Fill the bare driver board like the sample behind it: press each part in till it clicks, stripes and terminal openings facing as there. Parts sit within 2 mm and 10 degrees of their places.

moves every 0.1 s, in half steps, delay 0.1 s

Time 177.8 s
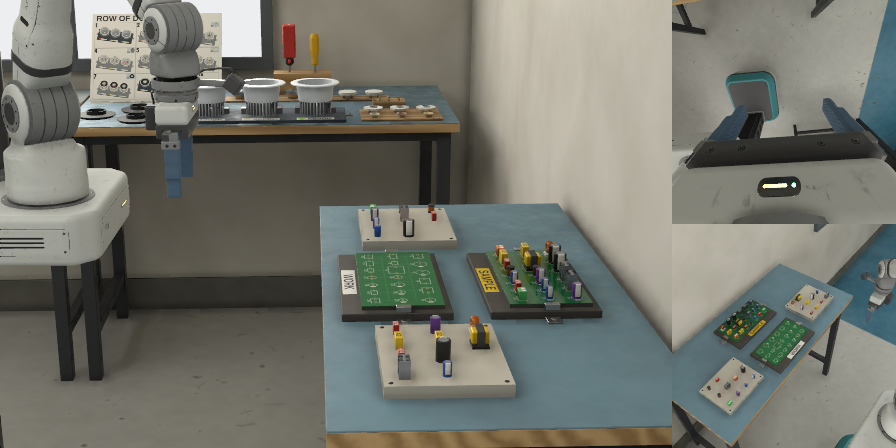C517 R441606655500600501498501400110e390497714

hold
B503500499
B510500496
B520500491
B530500485
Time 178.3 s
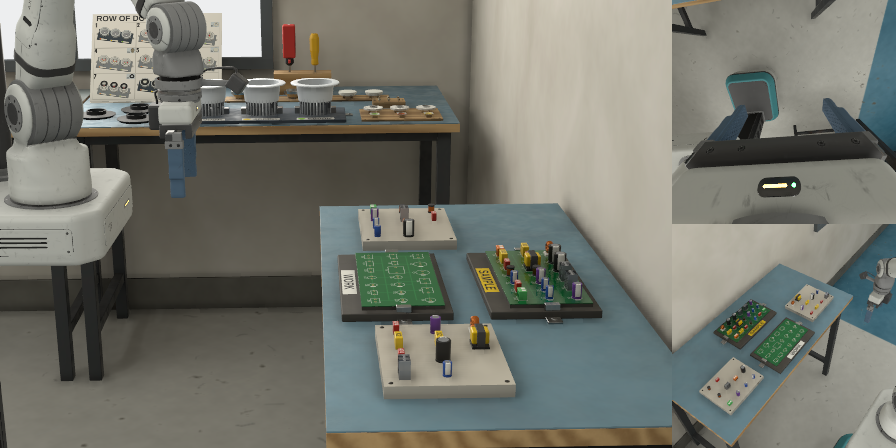C517 R444606655501600501498501400110e391497714

B538499479
B544499474
R498500499 B547499471
B548498471
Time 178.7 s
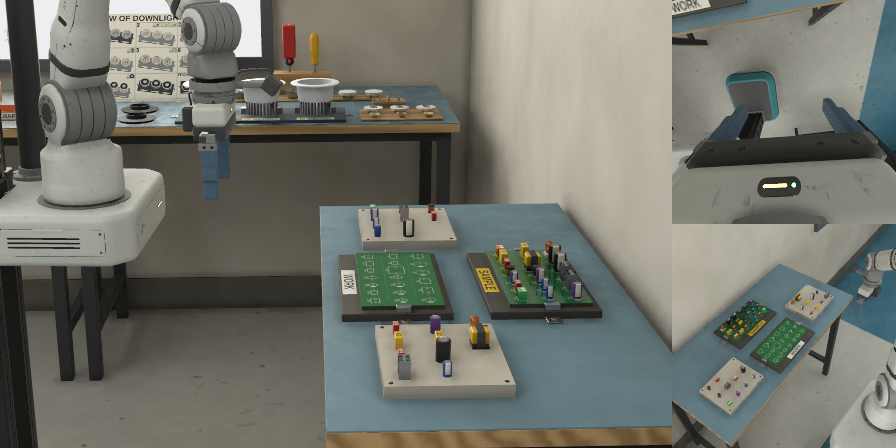C517 R459606650500600501494501400110e410497712

B545498471
B540498474
B533497479
B524497486
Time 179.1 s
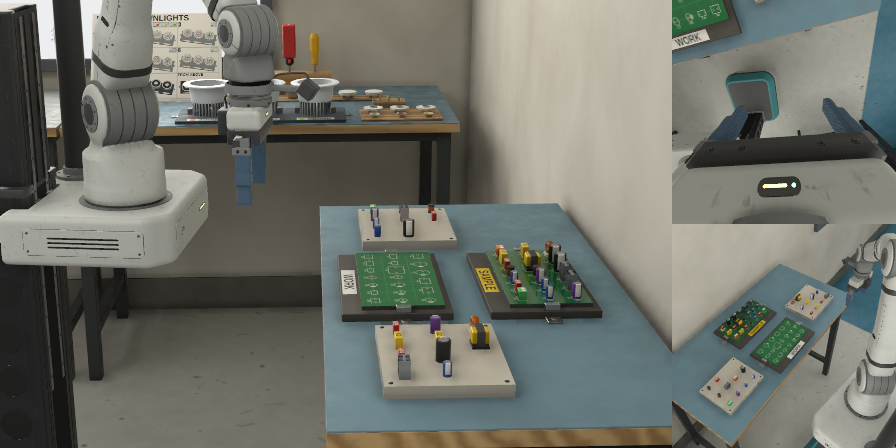C517 R470606645500600501488501401110e423497709

R502500501 B513496494
R499498502
hold
hold
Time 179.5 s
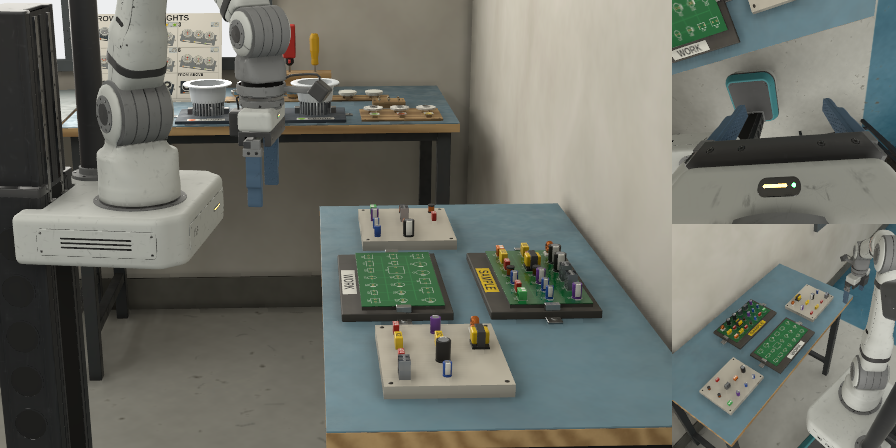C517 R473606643500600501486501401110e429497708

hold
hold
hold
R504510498500502500460 B500500500
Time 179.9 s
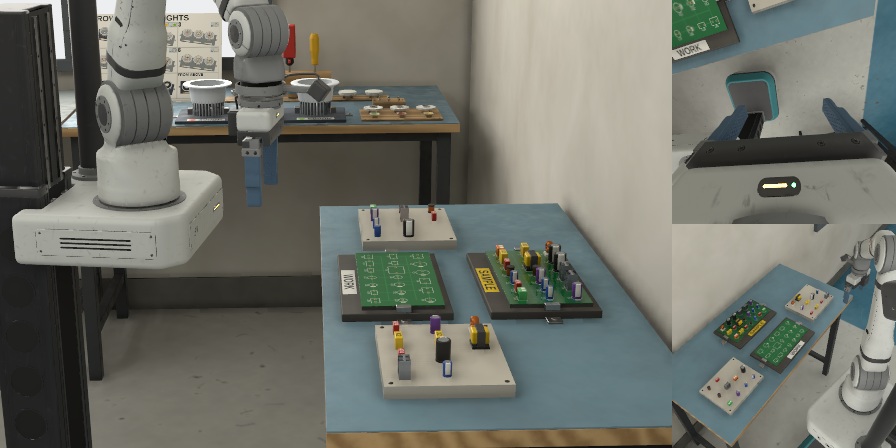C517 R472606643500600501486501401110e428497708

R509524494500508500460
R523542482500518500460
R540556470500532500460
R559568457500548500460
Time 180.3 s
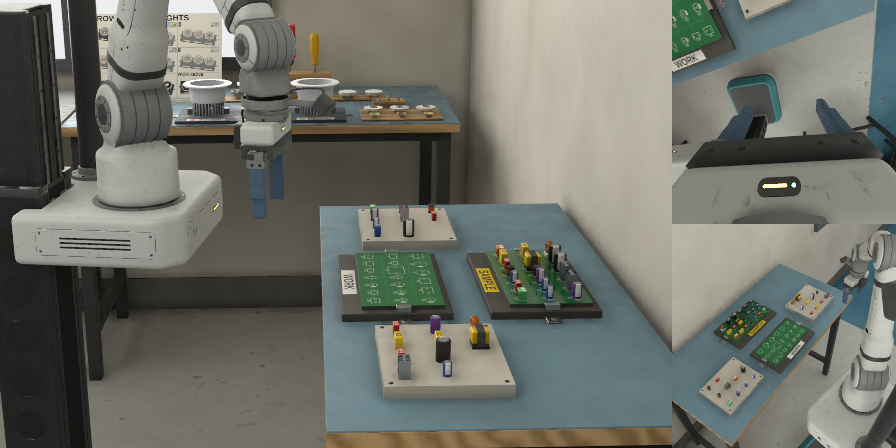C517 R476612641500600501477501403087e431499704

R573576444500560500460
R583578437498568499460
R587578435498572499461
R587574435498574499500
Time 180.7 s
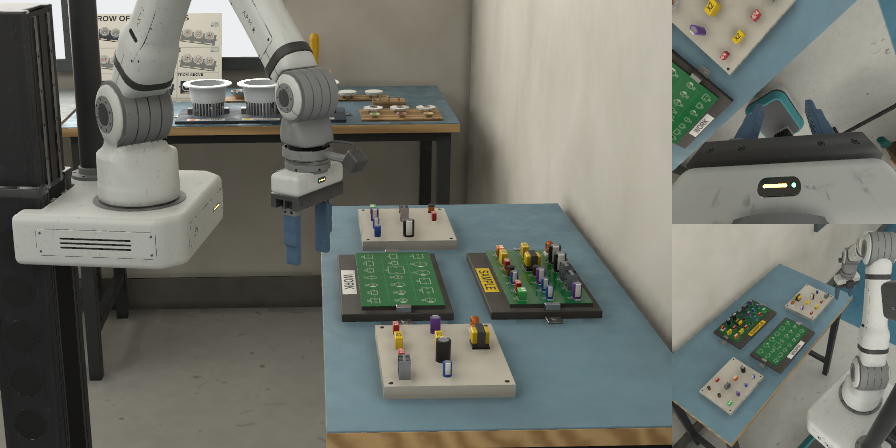C517 R494630627500600501432500427050e449514685

R588568433498574499500
R586560434498574499500
R583552437498570499500
R573542444498562499500
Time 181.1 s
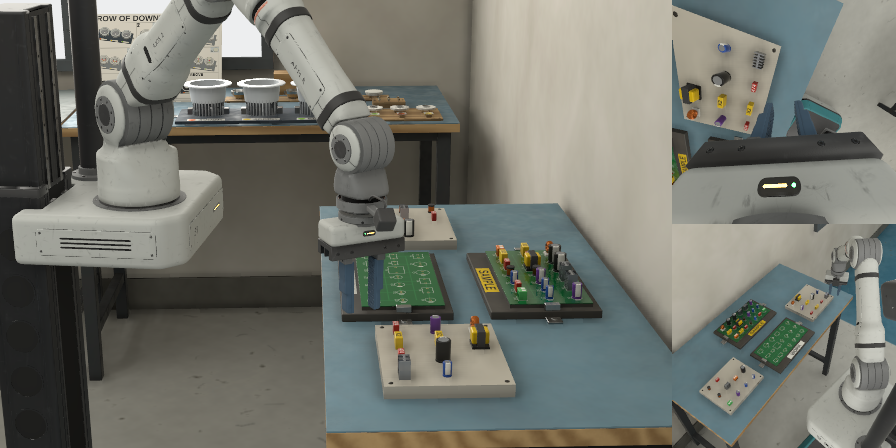C517 R510642616500600501406500465029e459527675

R560532455498550499500
R540522470498532499500
R522514484498518499500
R508506493
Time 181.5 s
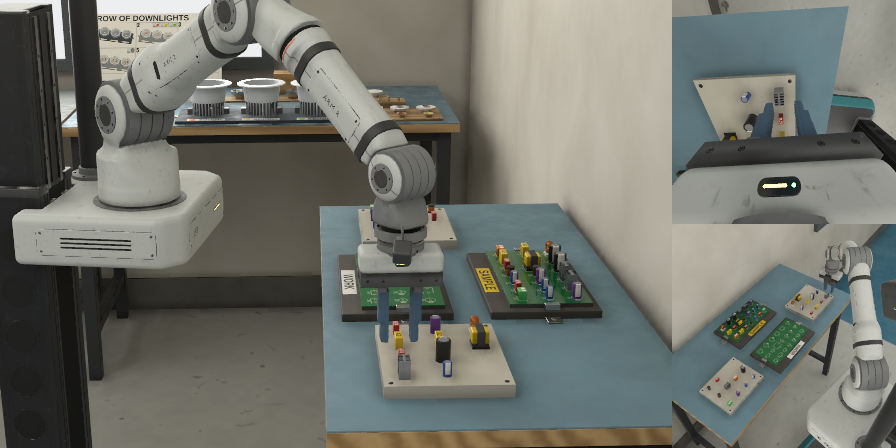C517 R521649607500600500400500497029e468543668

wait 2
R500500500
R500500500
hold
R500500500
R502506501
R505514504
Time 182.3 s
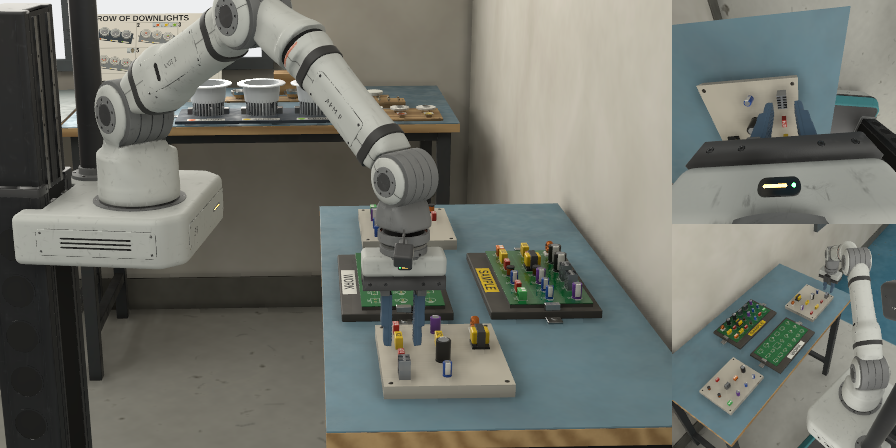C517 R521650607500600500400500498029e468544667

R505528504
R503538502
R502542501
R500538500
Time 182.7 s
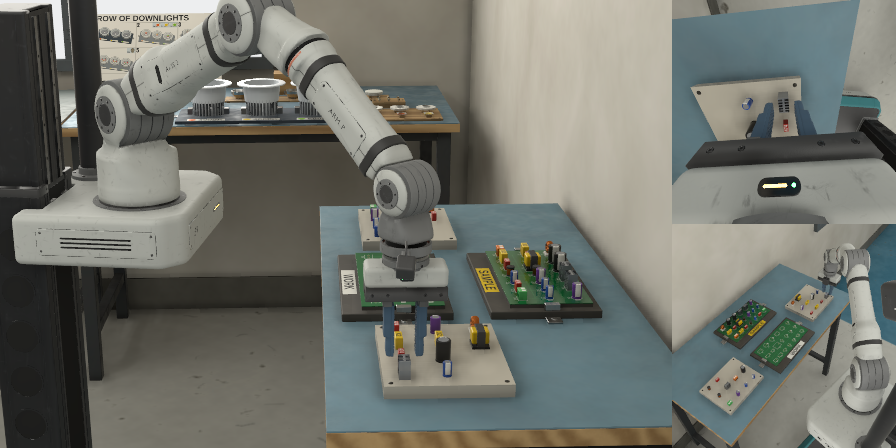C517 R522656607500600500400500498029e470548666

R500528500
R500518500
hold
hold
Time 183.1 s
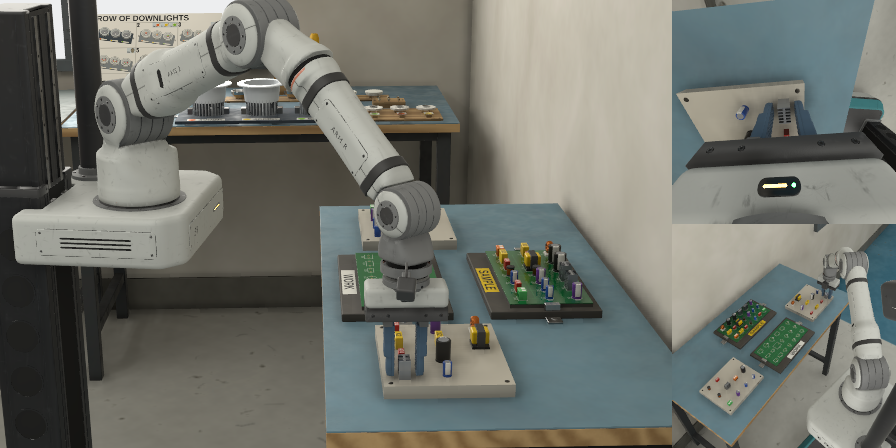C517 R522661607500600500400500498029e471551665

R498498499500502500471
hold
R500500500
hold
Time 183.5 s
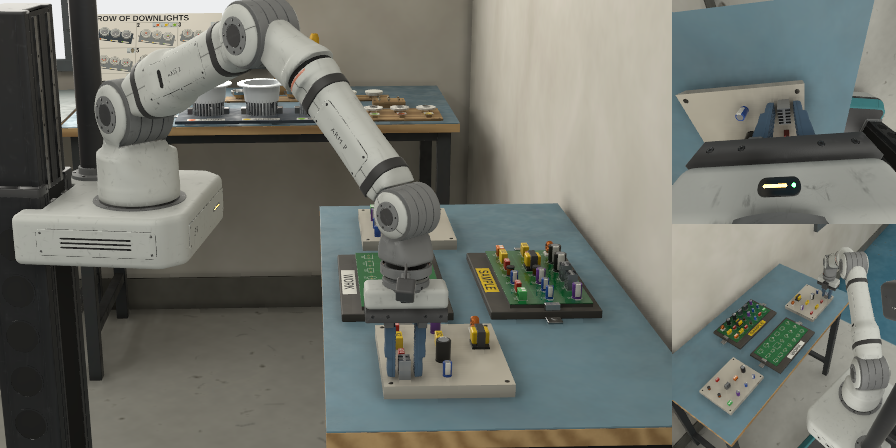C517 R522661607500600500400500499017e471551665

hold
hold
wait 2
R500486500
R500470500
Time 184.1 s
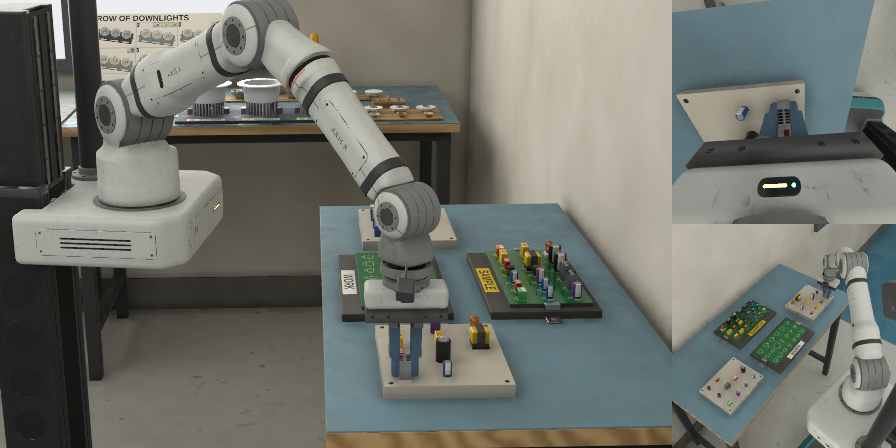C517 R522661607500600500400500499015e471551665

R500448503
R501438508
R504442525
R507454545
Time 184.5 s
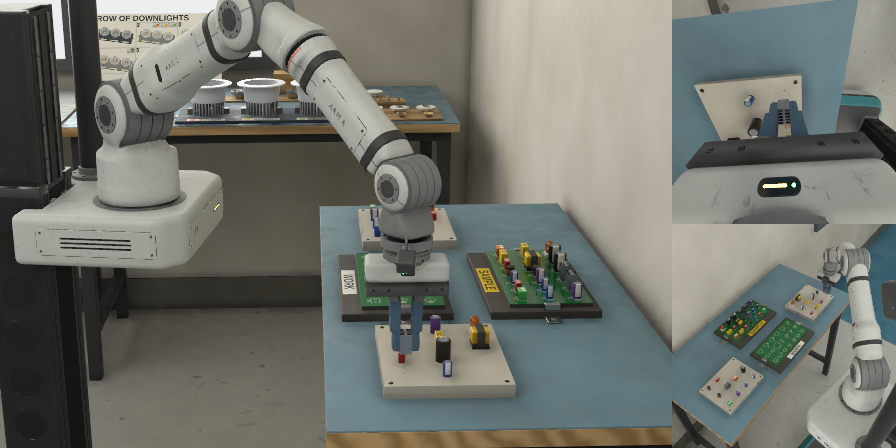C517 R523651609500600500400500499015e469545668

R514472569
R518488587
R518498600
R519500606
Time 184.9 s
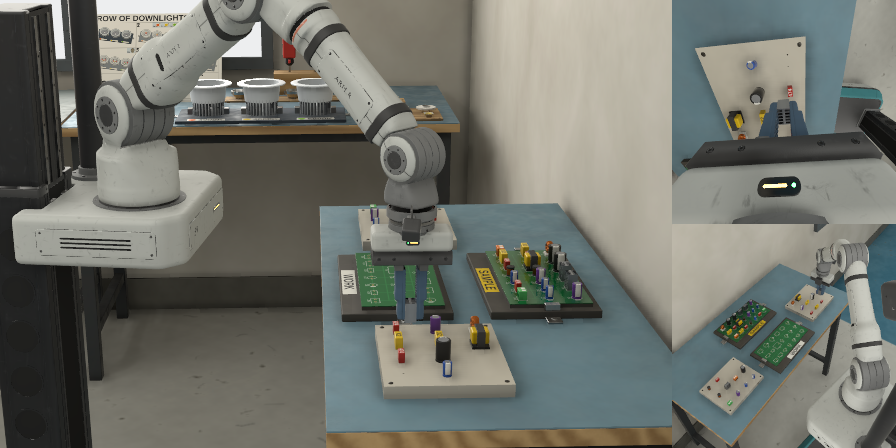C517 R525646624500600499400500499015e469535676

R520500609
R520498609
R520498609
R520498609
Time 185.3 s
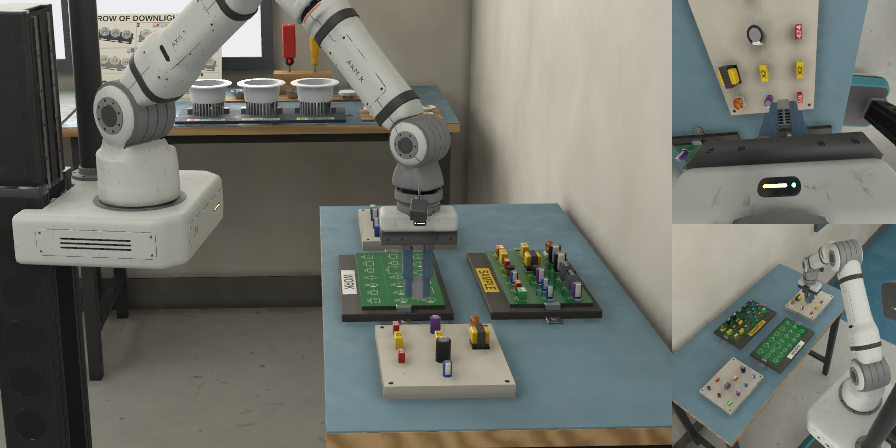C517 R529646647500600499400500499015e472528687

R521500607
R521500607
R521500607
R519500606
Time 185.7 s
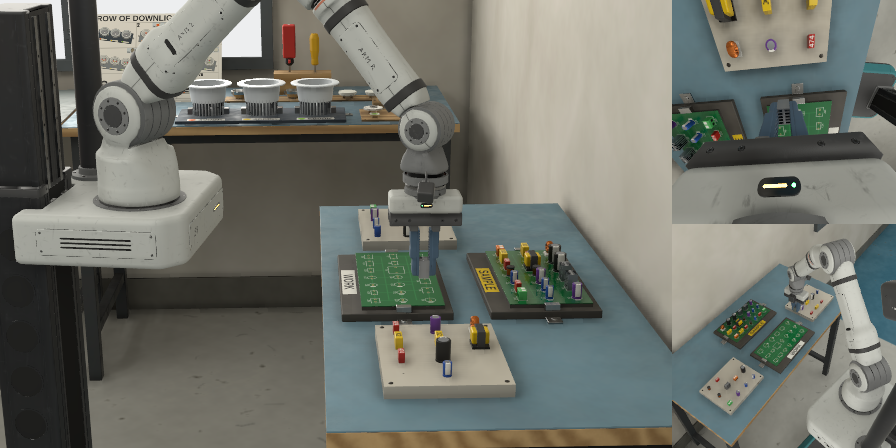C517 R534646670500600499400500499015e474523699

R517508592
R513518574
R511530550
R506538529
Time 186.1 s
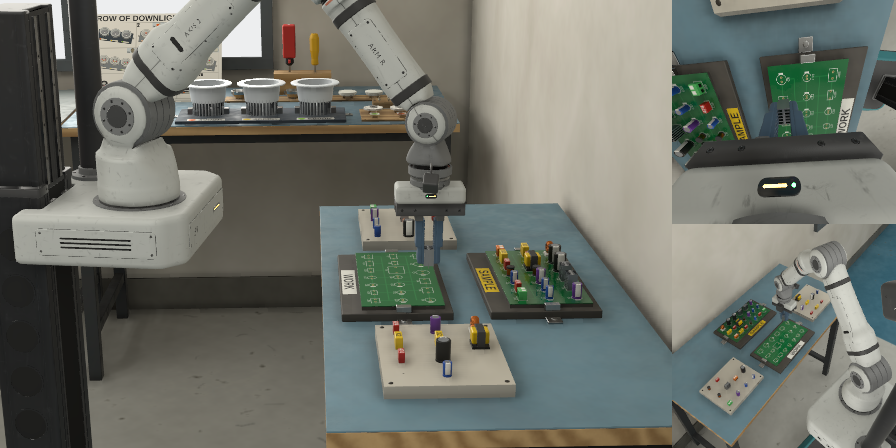C517 R537648688499600499400499499015e477521709

R502536514
R499530504
R500520500
R500512500
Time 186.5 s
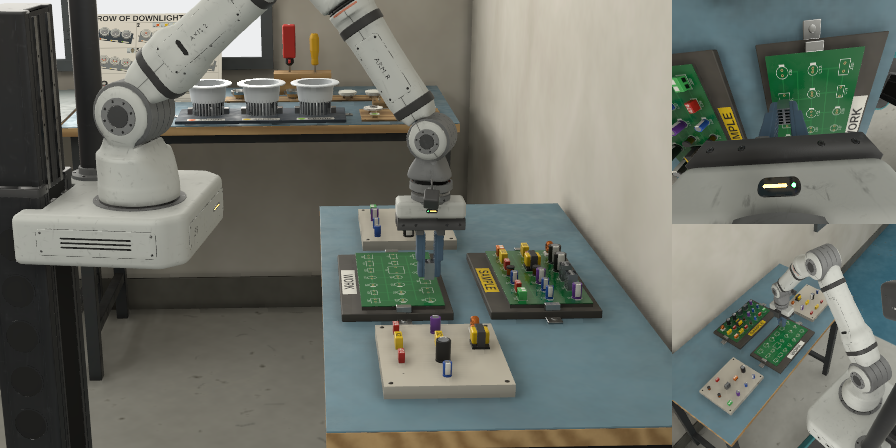C517 R537655690499600500400499499015e481525710

R500506500
hold
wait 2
R497502500
R497508500
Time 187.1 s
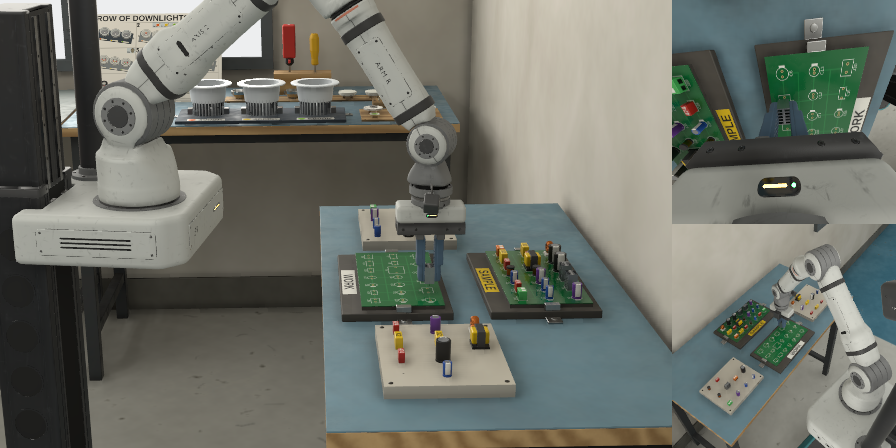C517 R537657690499600500400499499015e482526709

R497510500
R499512502
R499512502
R500514500
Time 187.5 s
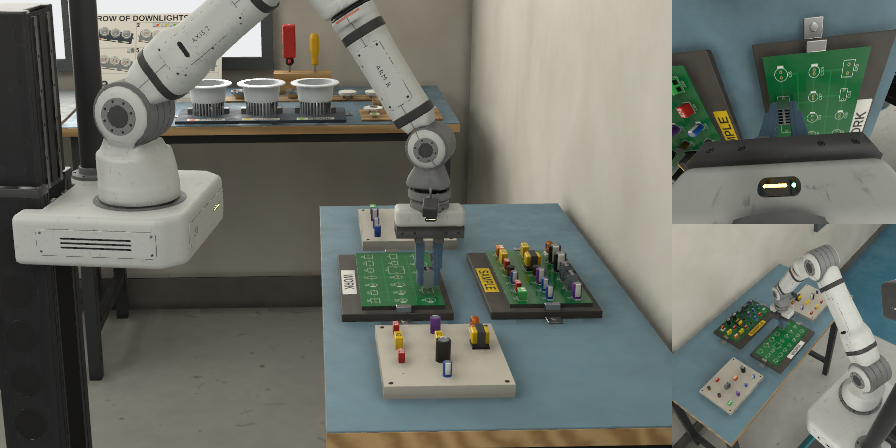C517 R537659690499600500400499499015e482527709

hold
hold
hold
R500508500
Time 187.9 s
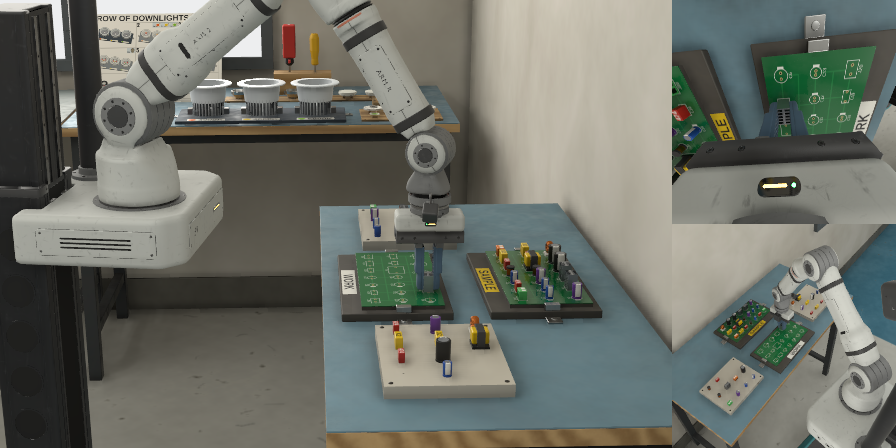C517 R537660690500600500400500499015e483528709

R500514500
R500518500
R500520500500500500500
R500514500
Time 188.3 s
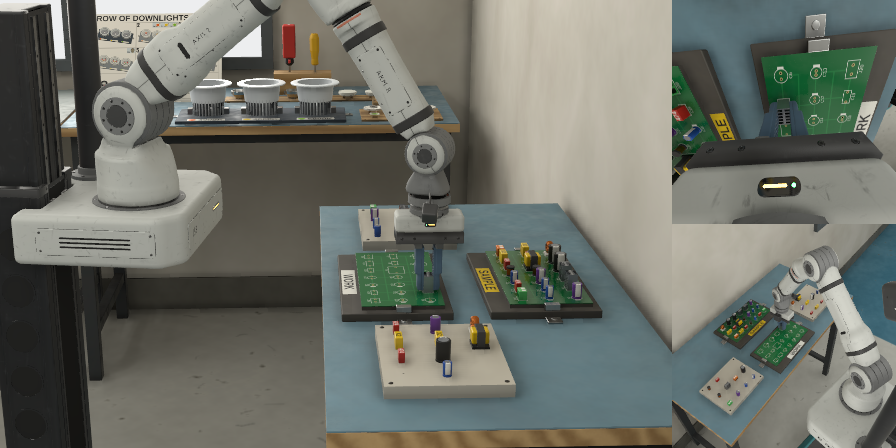C517 R537661690500600500400500499015e484528708

R500508500
R498500499
R498494499
hold
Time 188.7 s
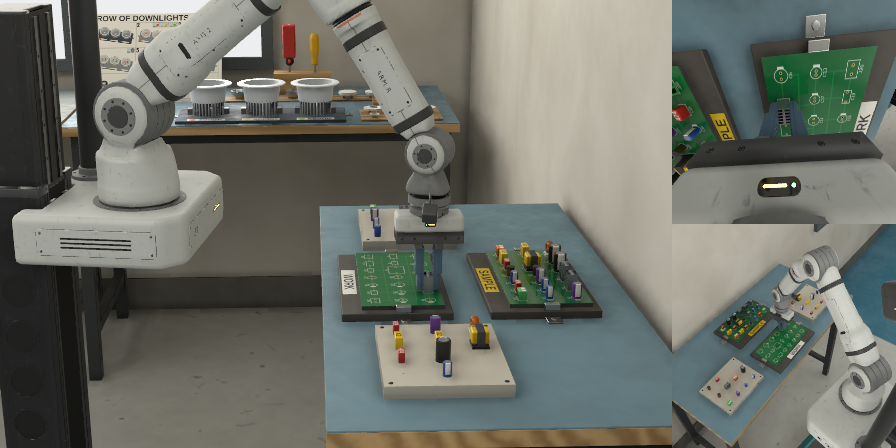C517 R537661690500600500400500499015e483528709

hold
R500492500500500500510
R500492500500500500507
hold
R497500500
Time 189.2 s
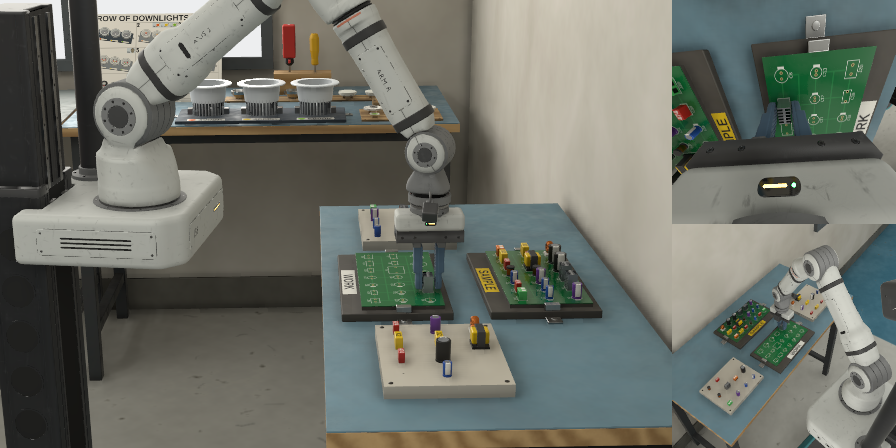C517 R537660690500600500400500499025e483527709

R500500500
R500488500
R500472500
R499458494
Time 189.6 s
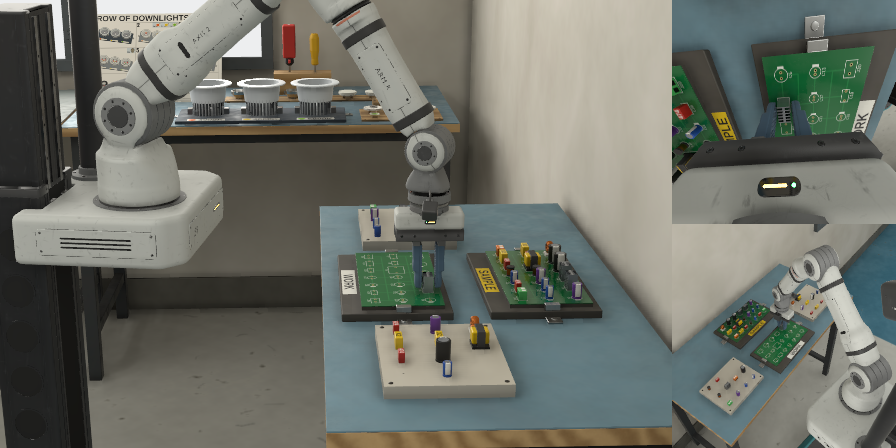C517 R537659690500600500400500499022e482527709

R502450487
R507458470
R513472452500500500517
R518488429
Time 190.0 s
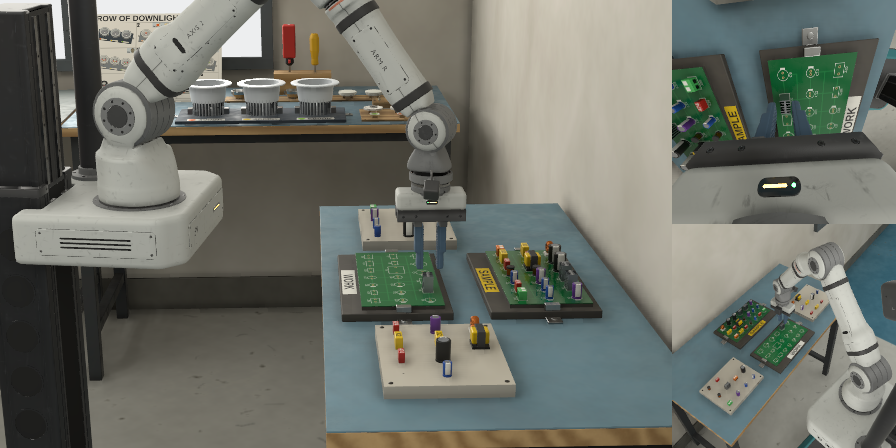C517 R538650688500600500400500499022e478523709

R522498412
R524500403
R523500401
R524500399
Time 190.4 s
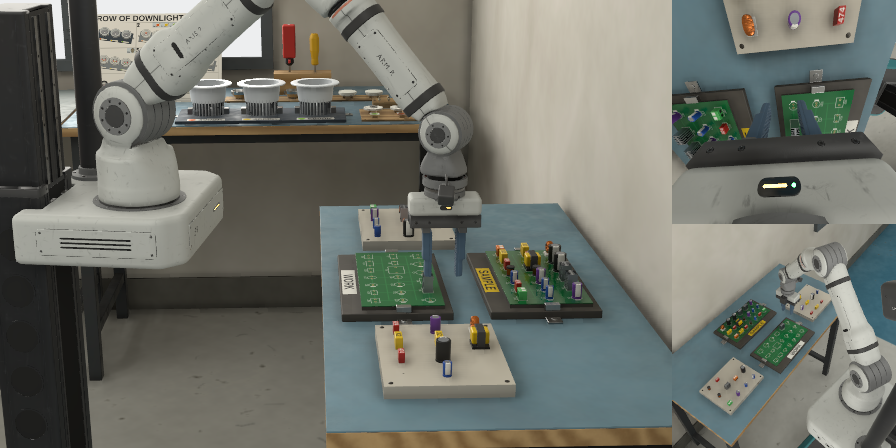C517 R543648668500600500400500499039e480529698

R524500399
R526500400
R525500405
R520508418
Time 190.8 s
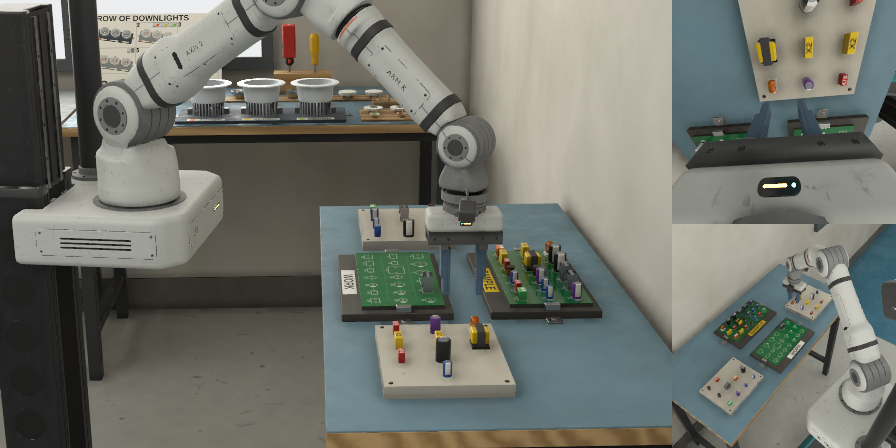C517 R547648649500600500400500499039e482537689

R516514435500500497500
R512518457
R506516475
R503512490
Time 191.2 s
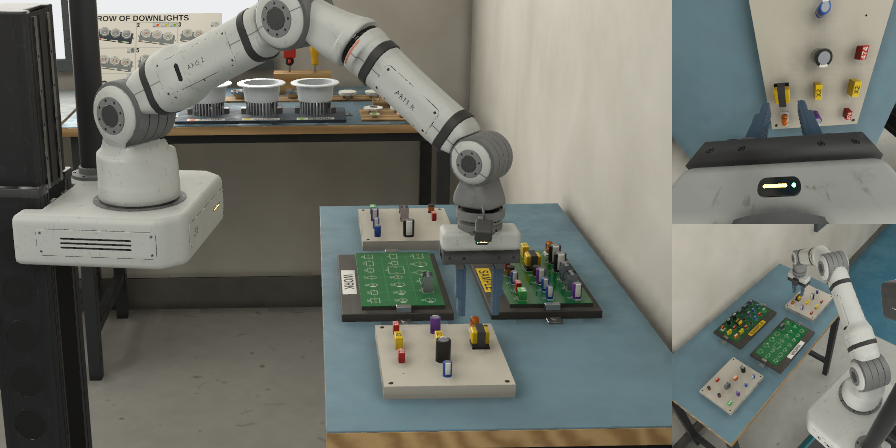C517 R551651635501600501400501499039e484547682

hold
R500502500
hold
hold
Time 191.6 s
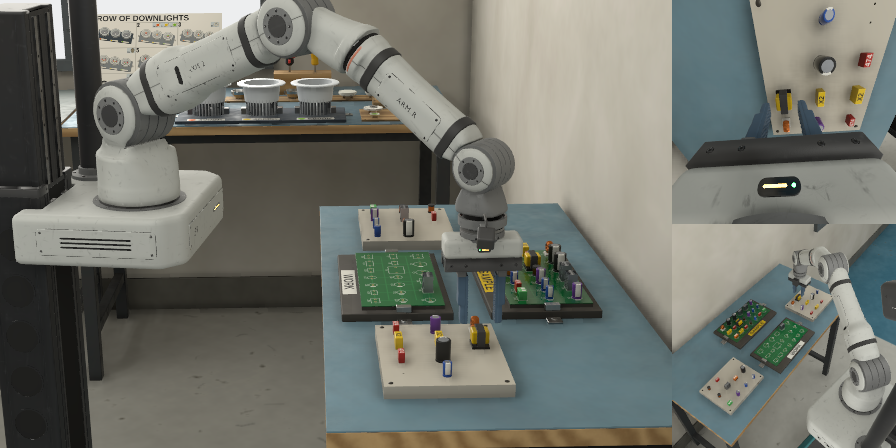C517 R552653634501600500400501499039e484549681

hold
R499512502
R500526503
R502536501
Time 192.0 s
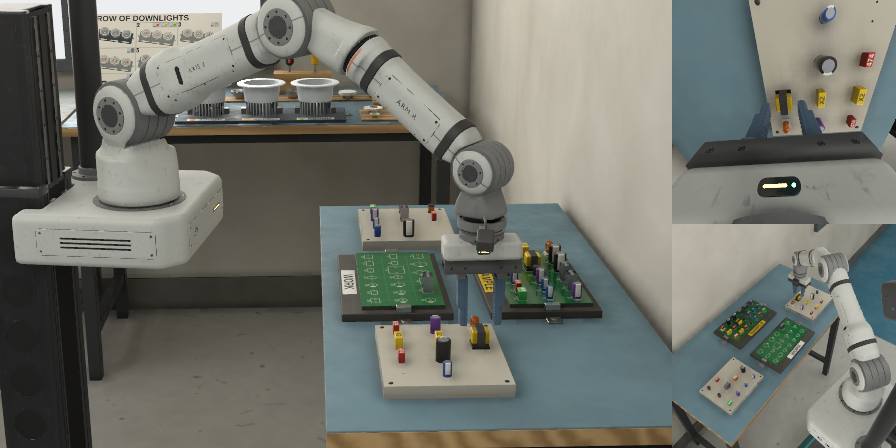C517 R551655634501600500400501499039e485550681

R502536501
R499528502
R500516500
hold
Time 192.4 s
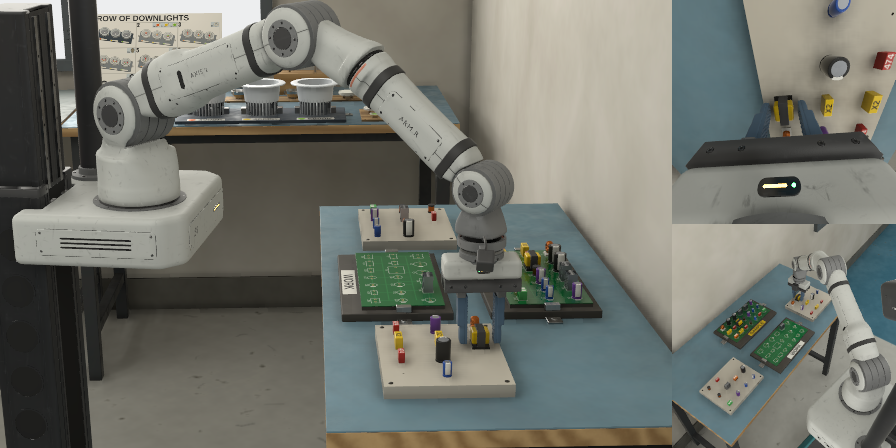C517 R552661634501600500400501499039e486554680

hold
R499500502500500500461
hold
hold
hold
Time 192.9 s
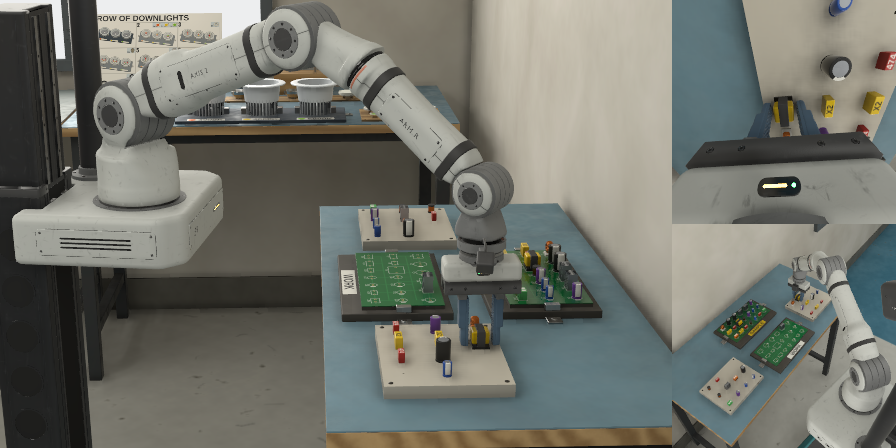C517 R552662634501600500400501499031e486554680

hold
hold
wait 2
R498486499
R498468499
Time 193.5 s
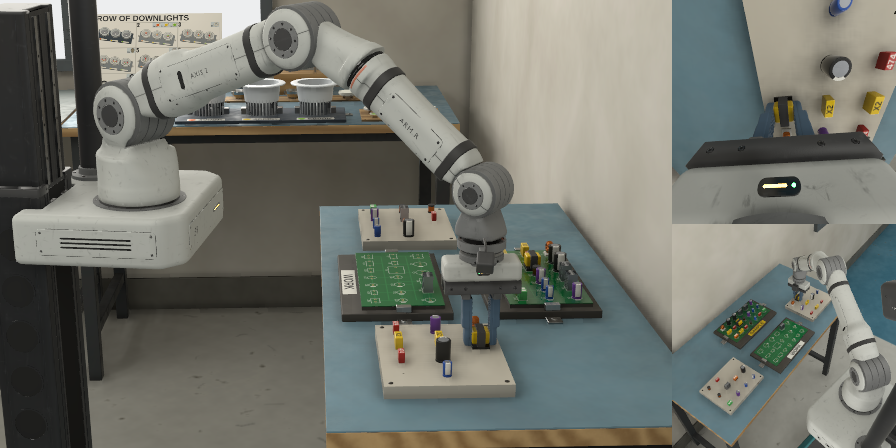C517 R552661634501600500400501499025e486553680

R499448502
R497438508
R493442522
R488452541
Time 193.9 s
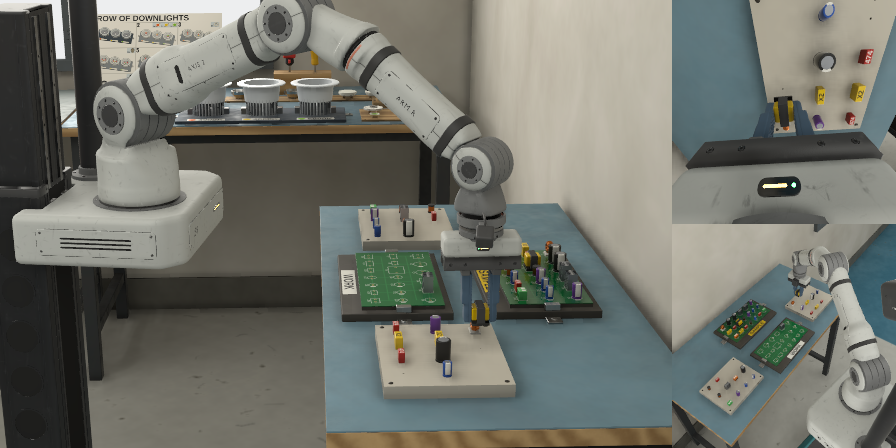C517 R551651635501600500400501499025e484548681

R481472563
R474488580
R471498590
R470498595
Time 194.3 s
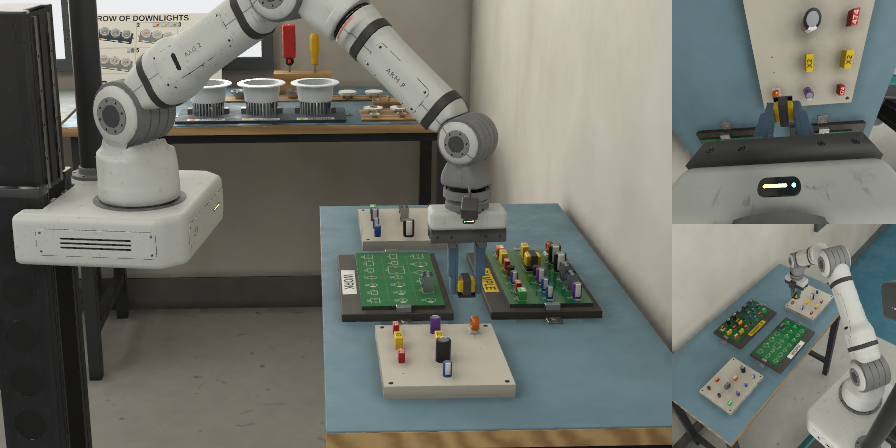C517 R547646649501600500400501499025e481536689

R470500599
R468500598
R468498598
R469498596
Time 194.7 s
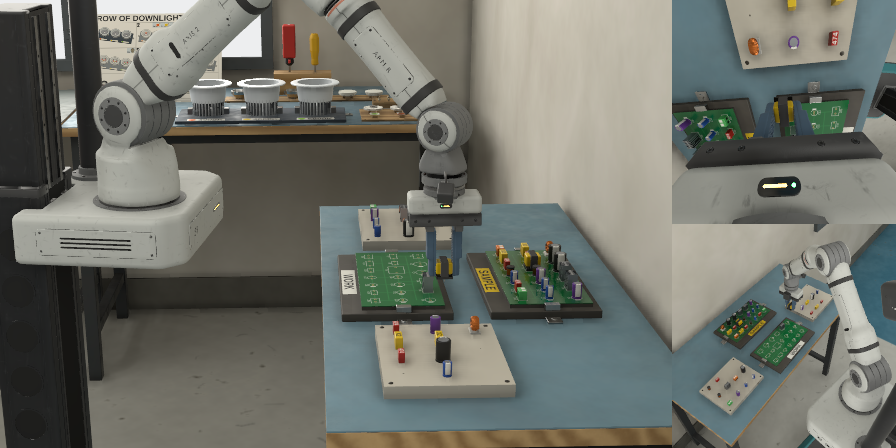C517 R539646672501600500400501499025e477524702

R470498599
R470500599
R469500596
R469498596
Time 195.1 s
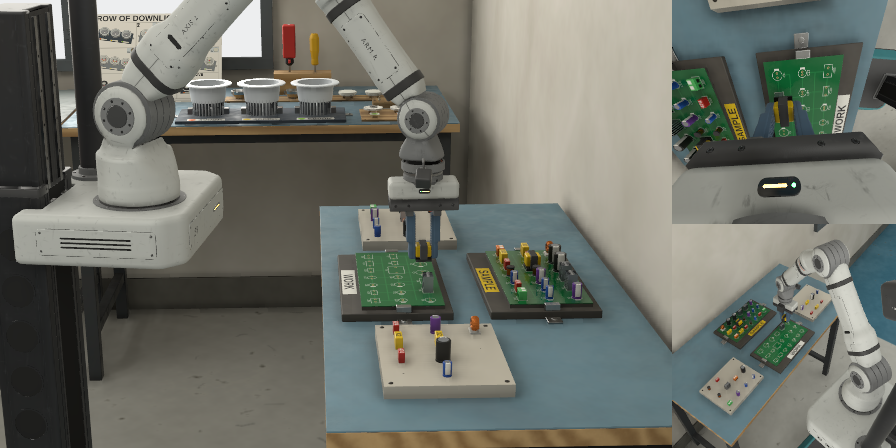C517 R533646693501600500400501499025e474517712

R470498595
R471502590
R477512575
R482524559
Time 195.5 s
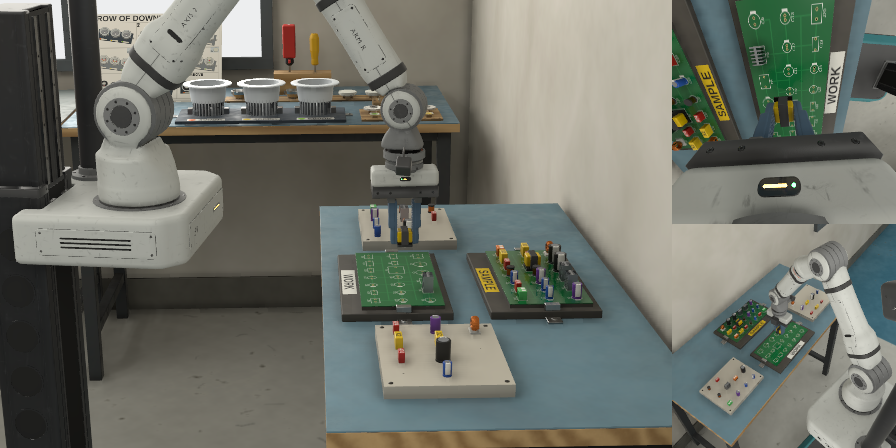C517 R527646709501600500400501499025e471514720

R488536536
R493542520
R498540506
R500532503
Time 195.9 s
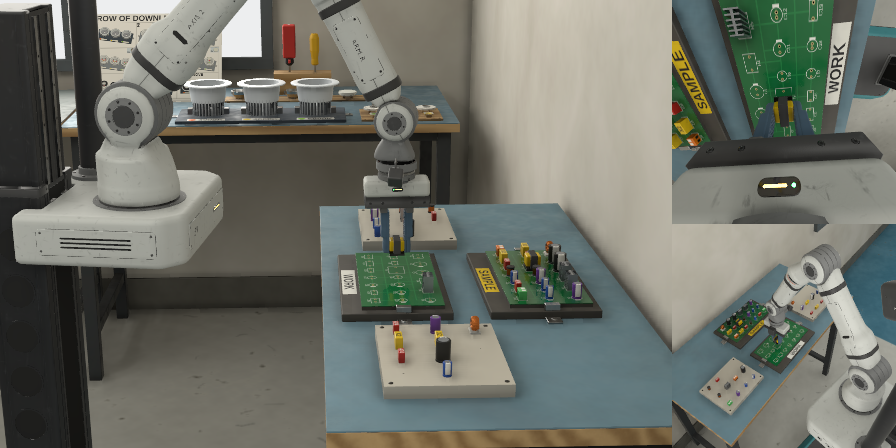C517 R525655716501600500400501499025e476517724

R500520500
R500510500
R500504500
R500502500
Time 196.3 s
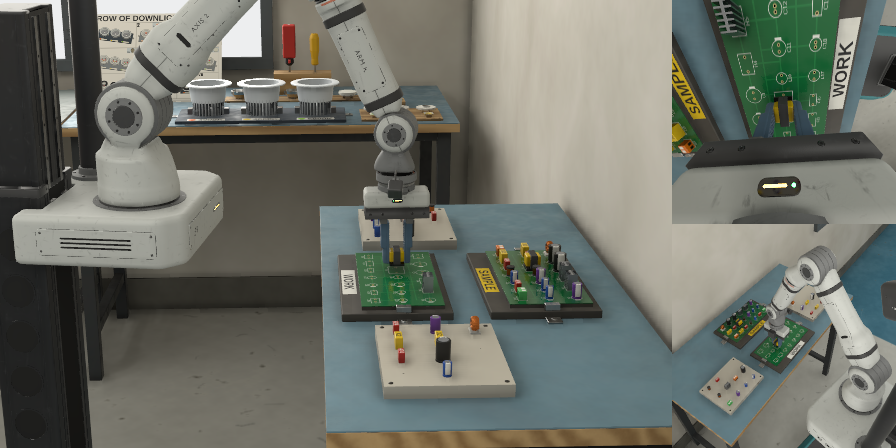C517 R525658716501600500400501499025e478519723

hold
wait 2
R498502499
R500506497
R500512497
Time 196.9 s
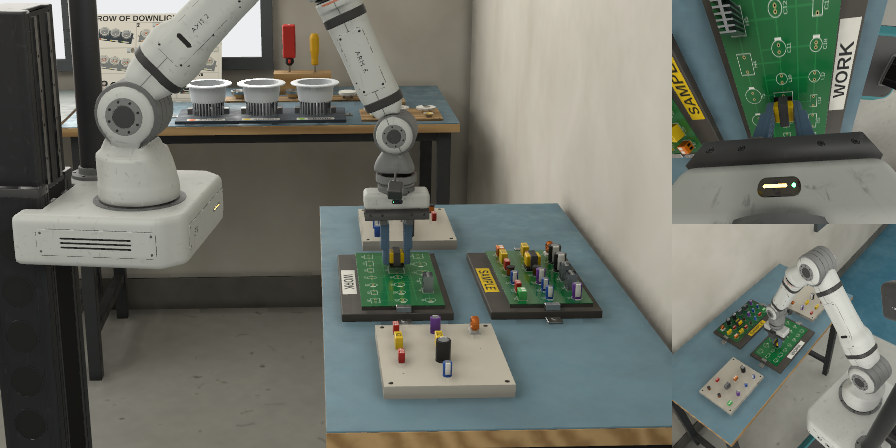C517 R525659716501600500400501499025e479519723

R500514500
hold
hold
R499504502
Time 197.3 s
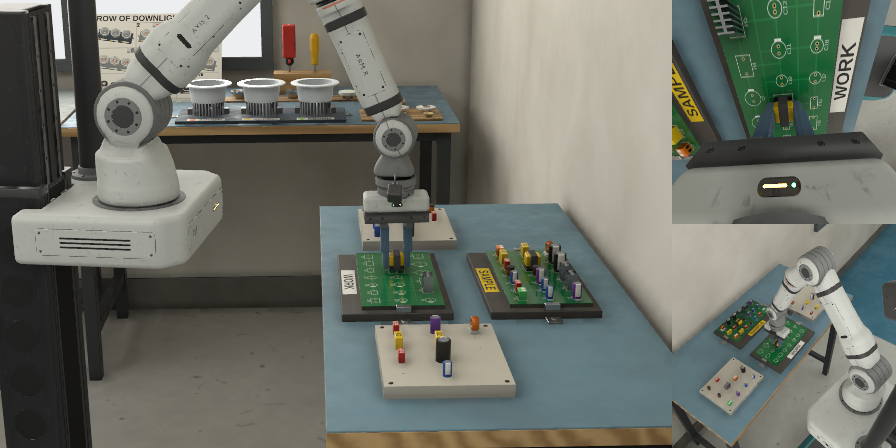C517 R525660716501600500400501499025e479520723

R499500502
R498500503
hold
R499504502
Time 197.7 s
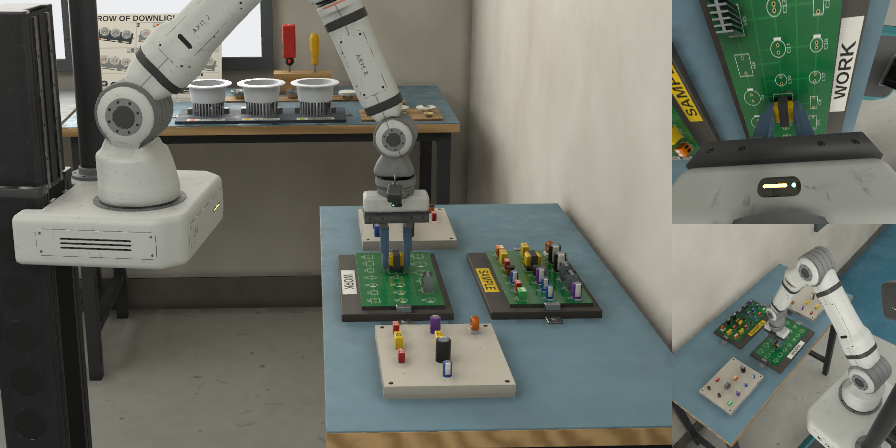C517 R525660716501600500400501499025e479520723

R500506500
hold
R500502500
hold
hold
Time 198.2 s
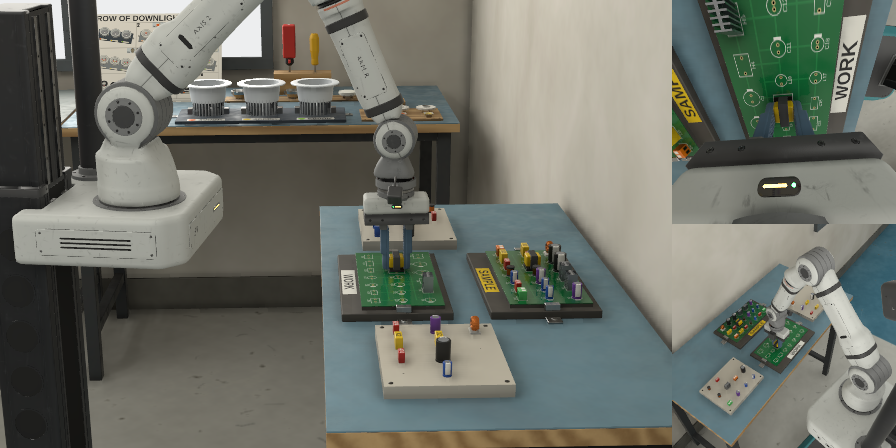C517 R525661716501600500400501499025e480520723

R500508500
R500514500
R500518500
R500522500
R500516500
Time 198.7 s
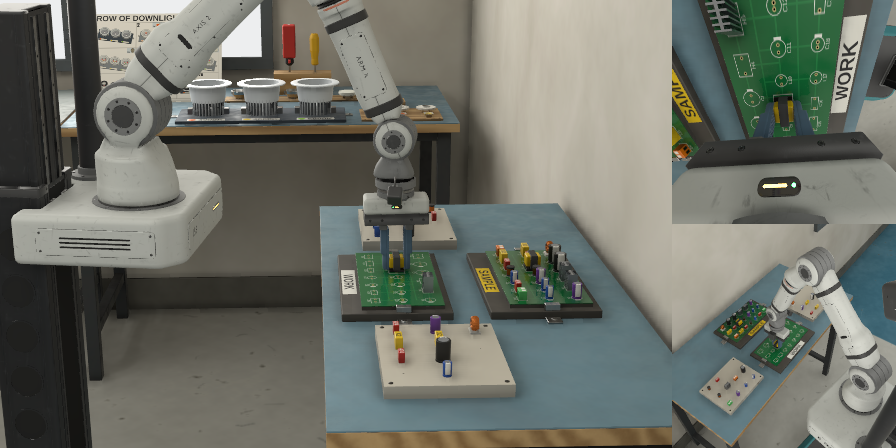C517 R525661716501600500400501499025e480521723

R499508502
R499502502
R499496502
hold
